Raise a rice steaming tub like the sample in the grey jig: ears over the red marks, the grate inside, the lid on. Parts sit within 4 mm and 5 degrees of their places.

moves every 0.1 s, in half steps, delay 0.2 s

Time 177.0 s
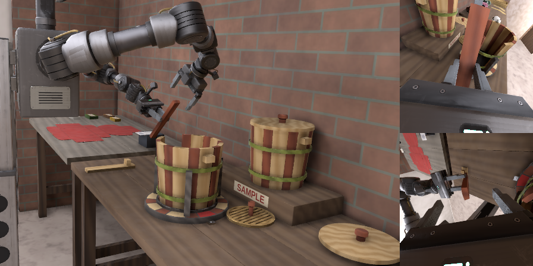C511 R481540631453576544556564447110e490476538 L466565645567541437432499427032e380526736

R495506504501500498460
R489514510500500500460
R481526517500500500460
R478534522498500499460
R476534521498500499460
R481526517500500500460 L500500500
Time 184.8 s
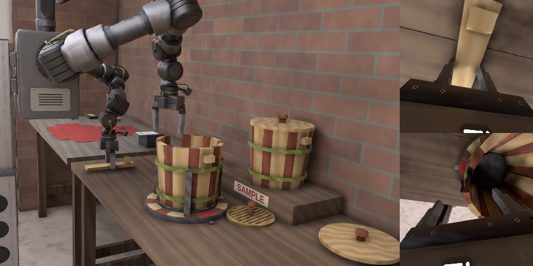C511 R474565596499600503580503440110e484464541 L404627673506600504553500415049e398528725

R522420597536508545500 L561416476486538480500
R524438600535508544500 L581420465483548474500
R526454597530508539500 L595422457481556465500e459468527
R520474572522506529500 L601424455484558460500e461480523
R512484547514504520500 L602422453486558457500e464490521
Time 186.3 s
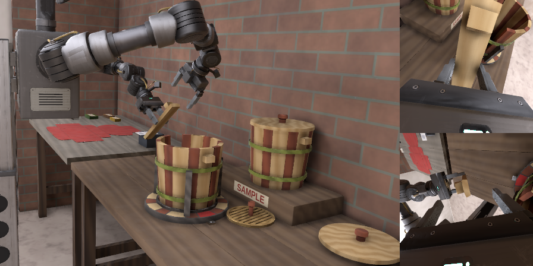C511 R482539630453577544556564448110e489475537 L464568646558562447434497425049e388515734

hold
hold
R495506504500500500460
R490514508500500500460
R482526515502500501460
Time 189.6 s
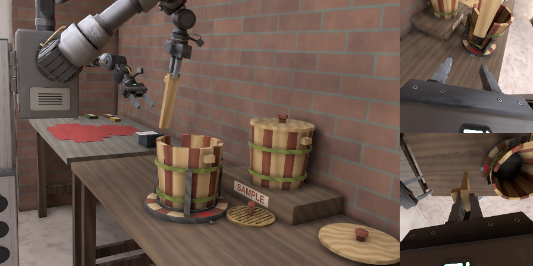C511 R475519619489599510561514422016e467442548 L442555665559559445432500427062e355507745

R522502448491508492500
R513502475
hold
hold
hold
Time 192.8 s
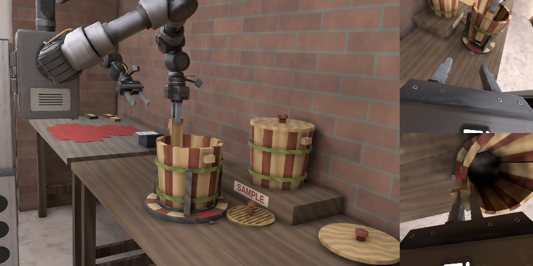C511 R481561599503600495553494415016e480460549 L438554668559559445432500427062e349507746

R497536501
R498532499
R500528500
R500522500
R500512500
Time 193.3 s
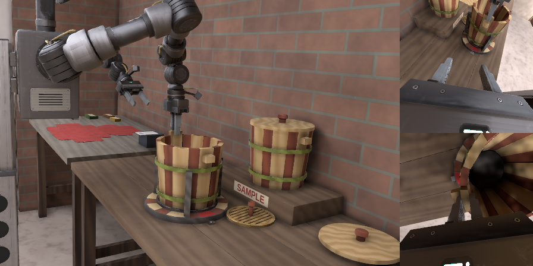C511 R481571599503600495553494415016e484467552 L438554668559559445432500427062e349507746

R500504500
hold
hold
R501500498500500500528
hold
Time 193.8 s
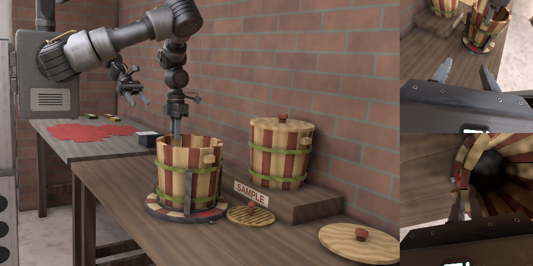C511 R481574599504600495553493415016e485470553 L438554668559559445432500427062e349507746

hold
R498498499
hold
R500496500
R503482499500502500500
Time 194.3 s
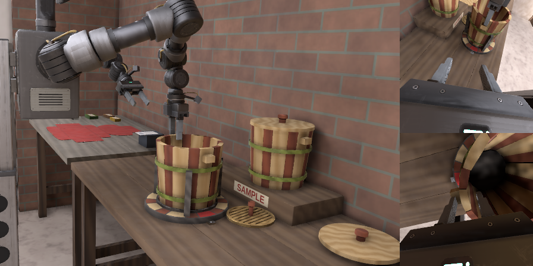C511 R481574599504600495553494415044e485470552 L438554668559559445432500427062e349507746

R506466497500504500500
R525458485501510498500
R547458472501516498500
R577472457500526496500e509500445
R598488444500532496500e517518440
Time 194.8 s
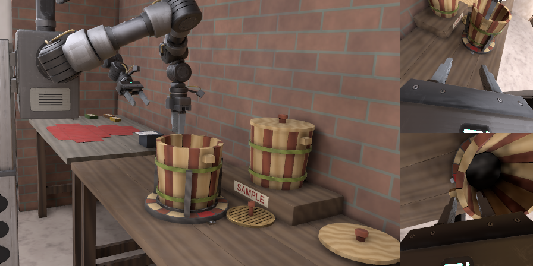C511 R484567597504600495548493413044e484466549 L438554668559559444431500427062e349507746

R612500436501536494500e516522442
R616502434501536494500e512522449
R612500436501538494500e515534455
R607504438501538494500e514536464
R602524442502536492500
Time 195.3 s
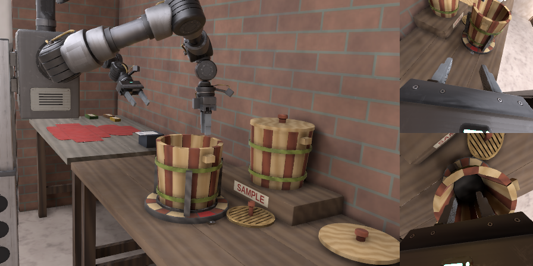C511 R511565582506600494520493402044e486469535 L438554668559559445432500427062e349507746

R593546448501536491500
R577574460502536492500e522570494
R565596464502538492500e524588495
R559610467502538492500
R556614468502536492500
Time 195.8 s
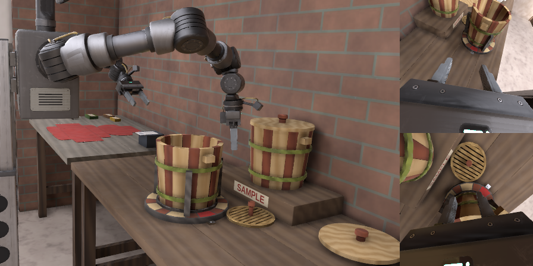C511 R534576569509599493486495401044e491482529 L438554668559559445432500427062e349507746

R553608473505534491500
R547596476505530491500e506588510
R534570485504522493500
R519546491500514496500
R511520497
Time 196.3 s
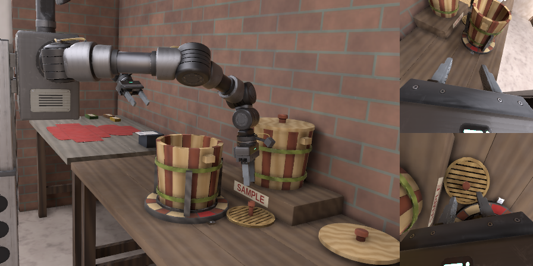C511 R548603560513599493457499410044e495505531 L438554668559559445432500427062e349507746

R503508499501502498500
hold
hold
R499500502
hold
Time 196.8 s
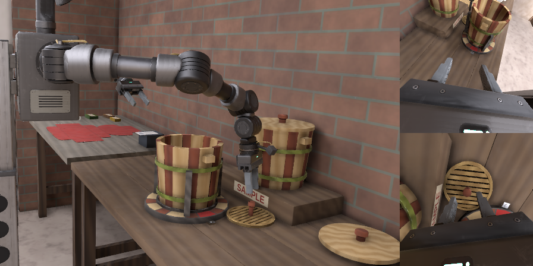C511 R550607560514599493453500412044e495511533 L438554668559559445432500427062e349507746

R499504502
R500514500
R501530498
R502546497
R501552498
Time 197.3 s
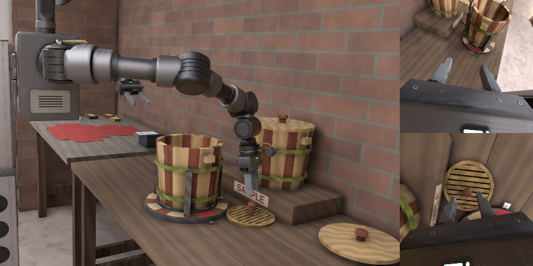C511 R550609560514599493453500412044e495511533 L438554668559559445432500427062e349507746

R499550497e496532523
R500536500500500500500e496526519
R500522500e499518513
R499514497
hold
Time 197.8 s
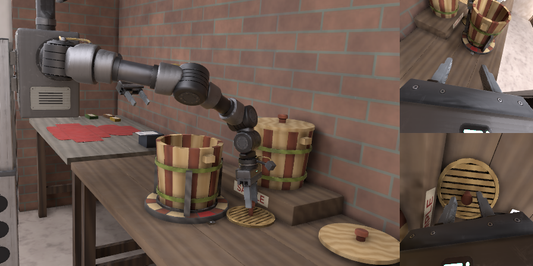C511 R550620559514599493453500412044e494519538 L438554668559559445431500427062e349506746

hold
R500500500
hold
R500500500500500500460
R500500500500500500460
R498500499500500500460
R498500499500500500472
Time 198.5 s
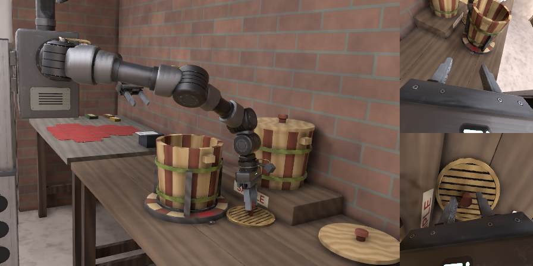C511 R550621559514599493453500412035e494521538 L438554668559559445431500427062e349506746

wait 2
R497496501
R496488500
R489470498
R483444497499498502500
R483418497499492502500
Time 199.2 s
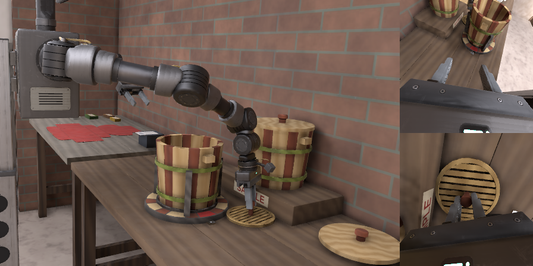C511 R550621559514599493453500412022e494520537 L438554668559559445432500427062e349506746

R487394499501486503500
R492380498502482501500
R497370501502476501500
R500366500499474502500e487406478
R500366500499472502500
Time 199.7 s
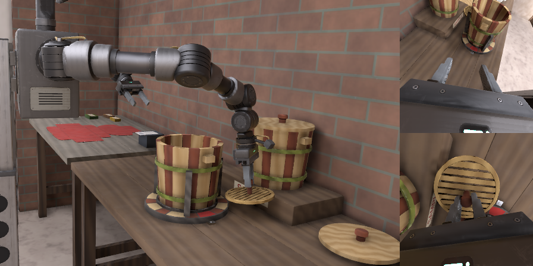C511 R546599559514599494461500408022e494503527 L438554668559559444431500427062e349506746

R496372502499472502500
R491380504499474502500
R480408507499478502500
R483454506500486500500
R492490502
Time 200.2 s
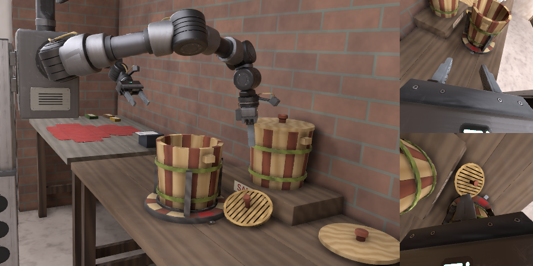C511 R546565559515599497484500401000e490482522 L438554668559559444431500427062e349507746

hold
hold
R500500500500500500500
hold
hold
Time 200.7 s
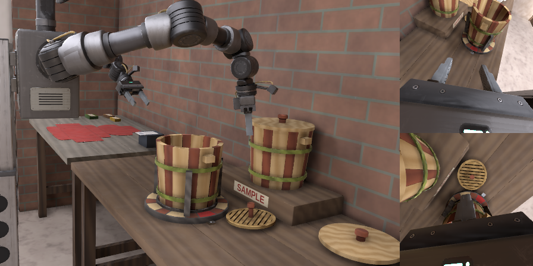C511 R543559560515599498490500400000e489478520 L438554668559559445431500427062e349507746

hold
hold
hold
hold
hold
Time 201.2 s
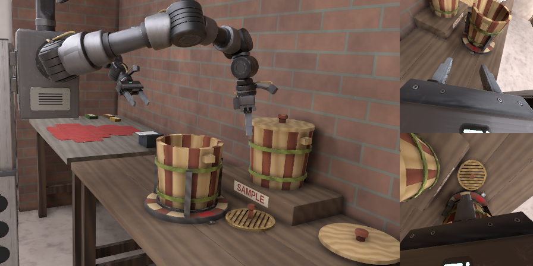C511 R543559560515599498491500400000e489478520 L438554668559559445431500427062e349507746

hold
R501512498500500500540
R503528495500502500540
R505552491500504500540
R510574487500506500535
R512596484500508500500
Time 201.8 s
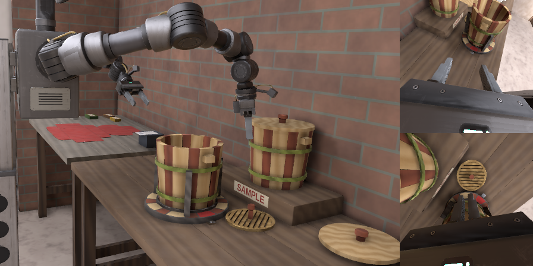C511 R544563559515599498490500401016e489479520 L438554668559559445432500427062e349507746

R513608482501510498500
R513612482501510498500
R513610482501508498500
R511600486501508498500
R508588486500508500500
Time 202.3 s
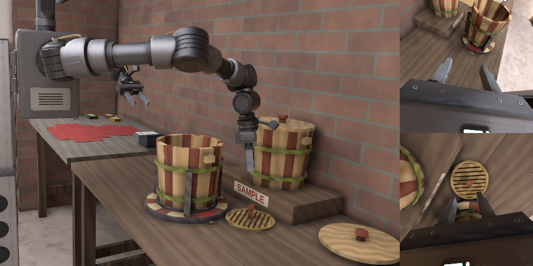C511 R547589555515599497482500402044e493495520 L438554668559559445432500427062e349507746

R506562490
R504538493501502498500e503518506
R502516497e502502501
Re500500500
hold
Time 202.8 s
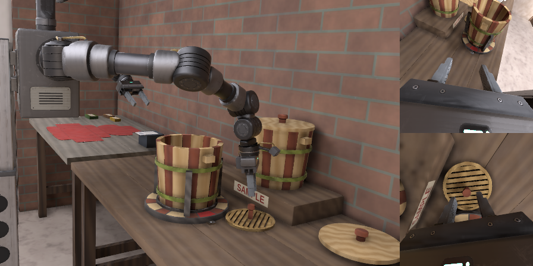C511 R549607552515599497477500403044e494508523 L438554668559559445432500427062e349506746

hold
R500512500
R500520500
R499538502
R501550503
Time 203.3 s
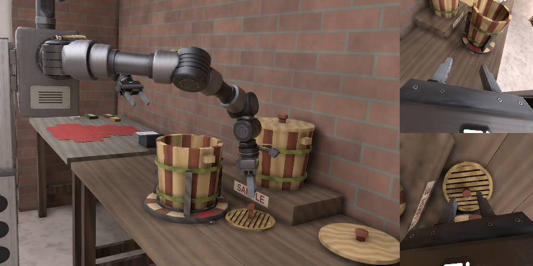C511 R549608552515599497477501403044e494508523 L438554668559559445432500427062e349506746

R501552503
R500544500498500499500
R500530500
R500518500
hold
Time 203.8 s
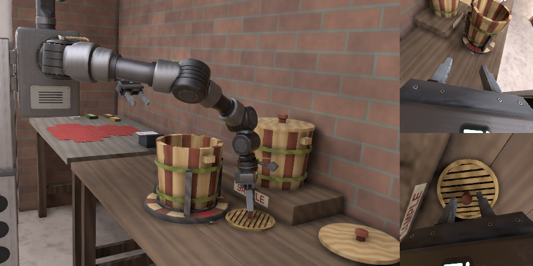C511 R549620553515599496477500403044e494516527 L438554668559559445432500427062e349506746

R498502499
hold
hold
R500500500500500500460
R500500500500500500460
R500500500500500500460
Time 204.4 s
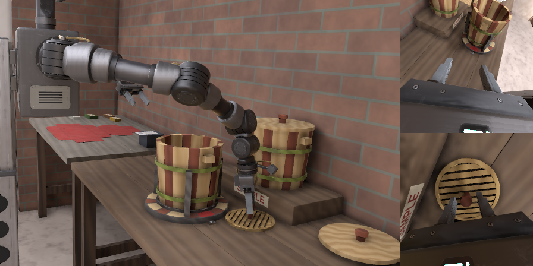C511 R549621552516599496477500403044e494518528 L438554668559559445431500427062e349506746

R500500500500500500467
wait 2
R500498500
R501492498
R502480497
R502456497
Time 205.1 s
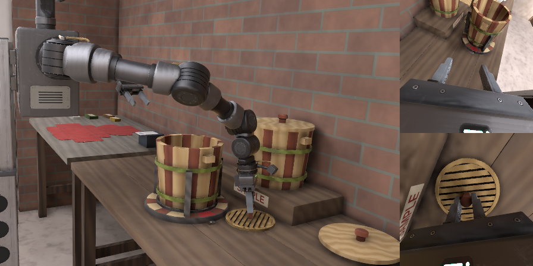C511 R549622552516599496477500403022e494518528 L438554668559559445432500427062e349506746

R502432497500496500500
R498404499501488503500
R493386500501482503500
R488376505499478502500
R485372505499476502500
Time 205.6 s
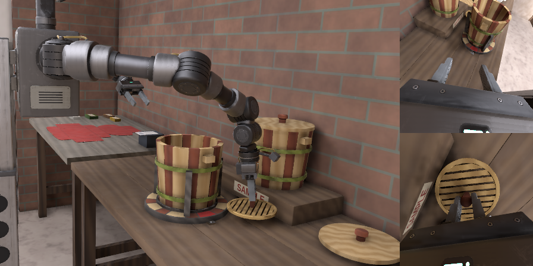C511 R549608552515599497481500402022e494509523 L438554668559559445431500427062e349506746

R484368507499474502500
R483370509502472501500
R479376511502472501500
R471388513499474502500
R449414523499474502500
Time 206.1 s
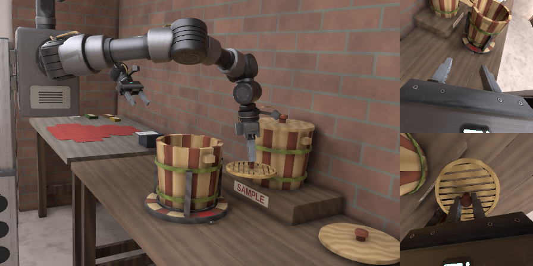C511 R546575553515599501503500400022e491487515 L438554668559559444431500427062e349506746

R426444535500472500500e480454479
R403472547500472500500
R388490552500474500500
R380500554500474500500
R380502554502472501500
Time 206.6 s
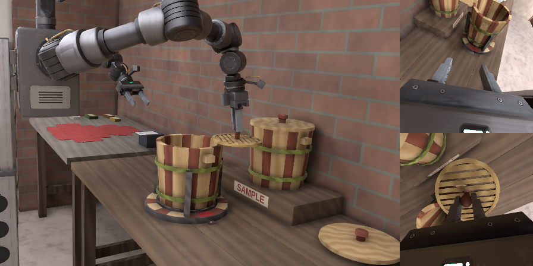C511 R530556560515599504527500404022e486474509 L438554668559559444431500427062e349506746

R388504552501474503500
R400506548501478503500e501486526
R423506536500484500500
R449502523500488500500
R474502512
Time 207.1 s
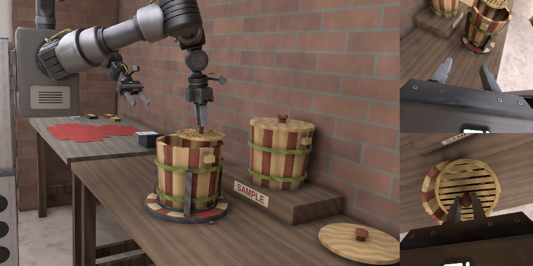C511 R502556574514599507548500412022e485471511 L438554668559559445431500427062e349506746

hold
hold
hold
hold
hold
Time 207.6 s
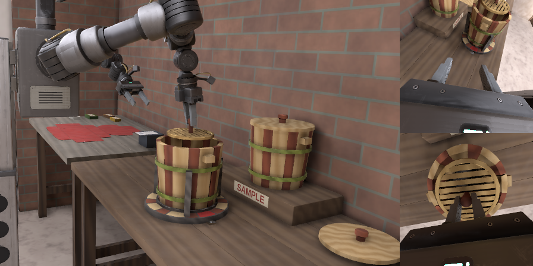C511 R495557577514599508553500415022e485470513 L438554668559559445431500427062e349506746

R499498502
hold
hold
R500500500
hold
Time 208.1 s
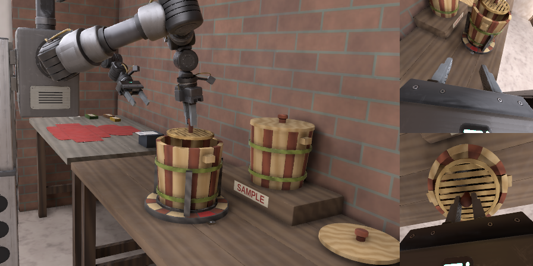C511 R495556577514599508553500415022e485470514 L438554668559559445432500427062e349506746

hold
R500506500
R500514500
R500528500502500501500
R500542500
R501562498
R500576500499500502500
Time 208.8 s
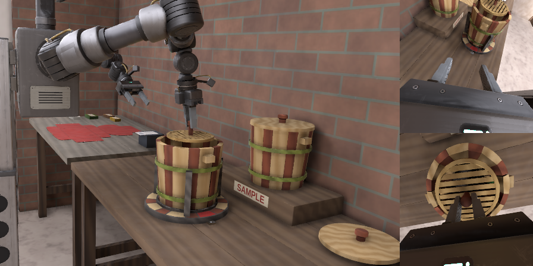C511 R495560577513599508553500415022e486472514 L438554668559559445432500427062e349506746

R500592500e520554517
R500600500e519560518
R498604499e518566513
R498602499e515572514
R498596499e512568512
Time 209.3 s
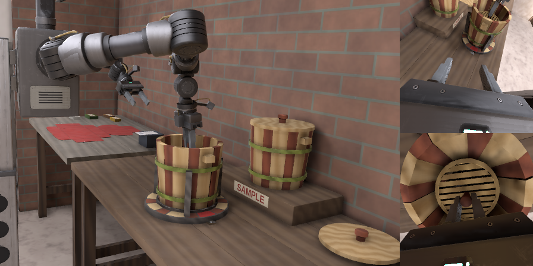C511 R495581577512599508553500415022e491486517 L438554668559559445432500427062e349506746

R501586498e508560514
R500568500
R500552500
R499538502
R498528499
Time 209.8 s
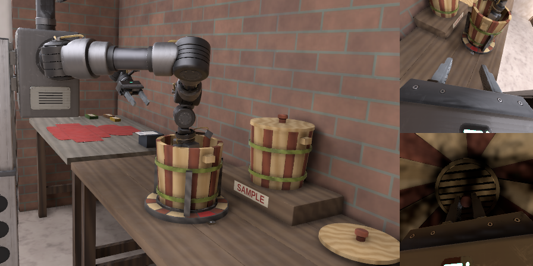C511 R495605577512599508553500415022e494502521 L438554668559559445431500427062e349506746

R498516499
R500508500
hold
hold
hold
